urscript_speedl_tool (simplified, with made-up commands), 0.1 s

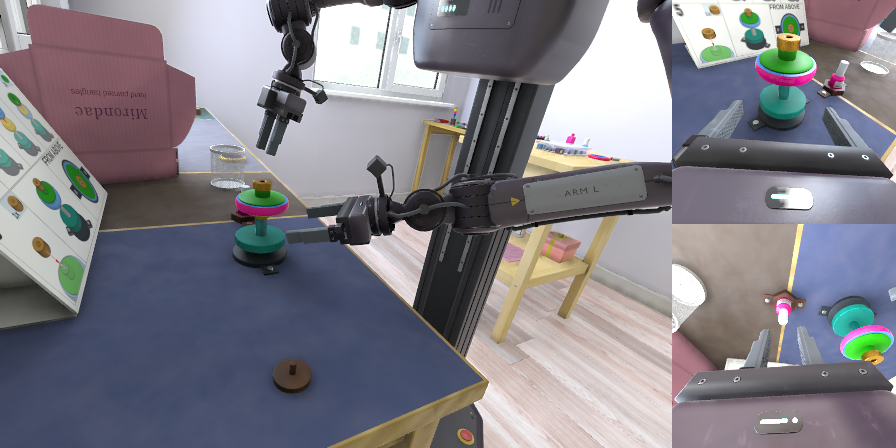R -133 162 750, -25 96 -14, 63 5 -77, 35. L -25 248 555, -93 31 20, 21 0 98, 107. Base. Camera 1173, 5 40 92, 99 -12 0

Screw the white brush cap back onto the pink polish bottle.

halt
